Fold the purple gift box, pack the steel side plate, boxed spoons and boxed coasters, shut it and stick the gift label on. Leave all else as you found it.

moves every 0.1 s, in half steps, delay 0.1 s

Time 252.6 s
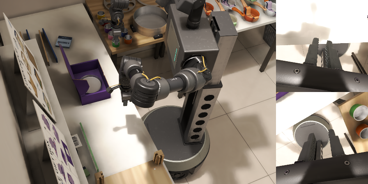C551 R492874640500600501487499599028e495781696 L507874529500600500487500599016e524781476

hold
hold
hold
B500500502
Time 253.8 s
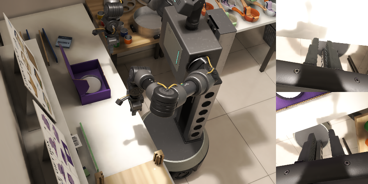C551 R484874619500600501469499595028e479781677 L519874512500600500470500595016e543781464

R501500497 B506501575
B507501578
B508501581
L502500499 B507501581
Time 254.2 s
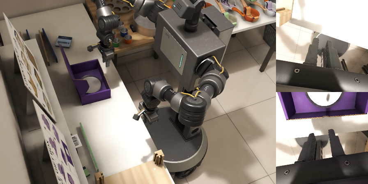C551 R479874592500600501448499586028e462781648 L537875496500600500448500586016e570781454

B507501583
B507501582
B508501580
B507501575
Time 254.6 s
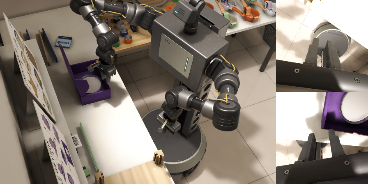C551 R481874562500600501429499571028e451781612 L561875483500600500429500571016e603781451

B506501572
B506501566
B505500558
R499500503 B504500551
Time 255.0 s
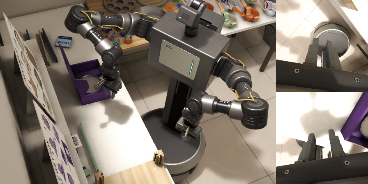C551 R488874538500600501416499555028e448781580 L582875476500600500416500555016e631781454

B504500542
L498498501 B503500534
R498500501 L497500499 B502500524
B501500514
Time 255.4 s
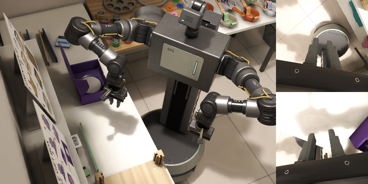C551 R495874525499600501411499545028e450781560 L595875475500600500411500545016e648781459

R498500504 L497500502500502500500
hold
hold
hold
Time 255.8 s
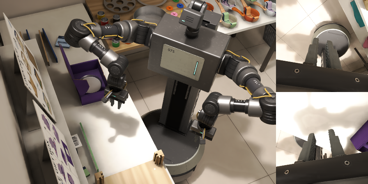C551 R495874524499600501410499543028e450781557 L596875475500600500410500544016e651781460

R502500499500502500500
hold
hold
L500498500
hold
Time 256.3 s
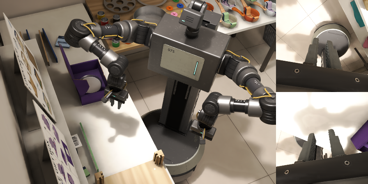C551 R495874524500600501410499544028e450781557 L596875475500600500410500544016e650781460

hold
hold
R474500455495506506509
R447500408488514511518
R431500385485516513500
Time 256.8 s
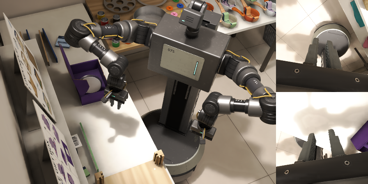C551 R494874521498600500411499545032e451781556 L596874475500600500410500544016e651781460

R430500383486516515510e521504466
R430500383486518515500e528506459
R431500382484518516509e531506457
R431500385484516516500
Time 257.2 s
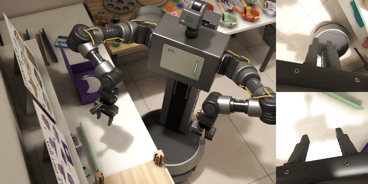C551 R480874498489599491417496556056e454783549 L596875475500600500410500544016e650781460

R429500382482516517509
R430506383483518514500
R434512385483518514505
R438528395481516515500
